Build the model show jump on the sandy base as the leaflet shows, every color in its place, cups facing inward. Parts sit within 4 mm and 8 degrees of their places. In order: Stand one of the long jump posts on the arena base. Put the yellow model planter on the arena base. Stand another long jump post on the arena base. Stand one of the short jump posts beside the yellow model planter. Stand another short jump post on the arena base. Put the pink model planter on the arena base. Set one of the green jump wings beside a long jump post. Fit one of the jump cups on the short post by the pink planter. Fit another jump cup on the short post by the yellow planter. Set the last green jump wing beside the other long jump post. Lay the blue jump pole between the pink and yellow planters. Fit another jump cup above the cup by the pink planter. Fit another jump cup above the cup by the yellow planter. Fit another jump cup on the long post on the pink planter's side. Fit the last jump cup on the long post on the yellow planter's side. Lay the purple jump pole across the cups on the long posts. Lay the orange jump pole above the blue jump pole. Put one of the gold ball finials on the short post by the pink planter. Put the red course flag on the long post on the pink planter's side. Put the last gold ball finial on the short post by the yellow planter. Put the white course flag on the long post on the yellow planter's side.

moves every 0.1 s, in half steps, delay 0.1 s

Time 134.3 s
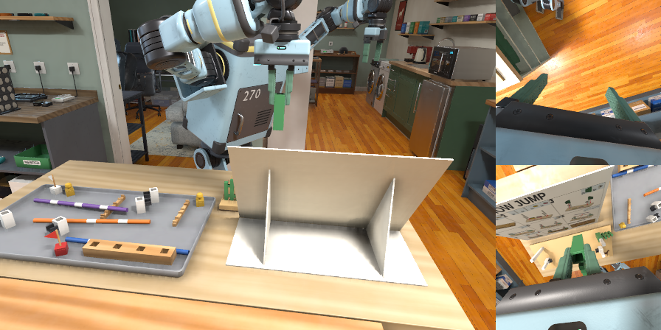C523 R521539425500600500402500520022e450509449 L631530601500600501568500573110e598489669

R587522519501558498500
R583522517501558498500e568494504
R580524519500560500500e569490509
R580524519500560500500
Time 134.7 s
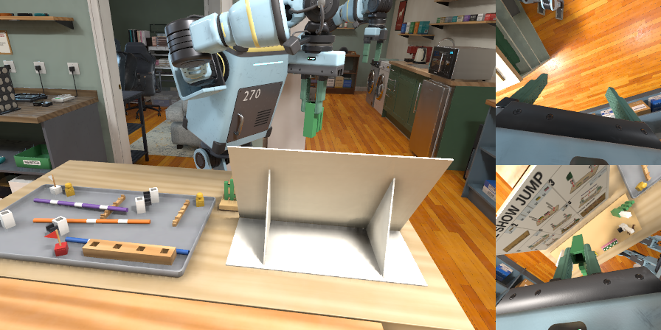C523 R540545429500600501419499559022e466508449 L631530601500600501568500573110e598489669

R581524517500562500500
R581522517498562499500
R583524517498560499500
R582524519501558498500
